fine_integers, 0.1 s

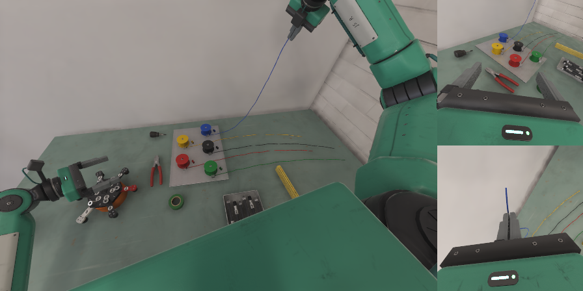R 659 -510 488, 55 -24 -80, -78 -48 -40, 1. L 511 248 189, 39 -87 -30, -91 -41 1, 110. Base. Head -20 50. Camera 127 -27 644, 60 -22 -77, -34 -94 0
65947,-51022,48800,-24401,15499,-9500,108,51100,24800,18937,17815,-11392,12958,11000,0,0,0,-3451,8742

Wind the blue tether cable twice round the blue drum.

68302,-47402,54347,-24104,15292,-9360,0,51090,24802,18884,17810,-11392,12960,11000,-4,-4,3,-3430,8746
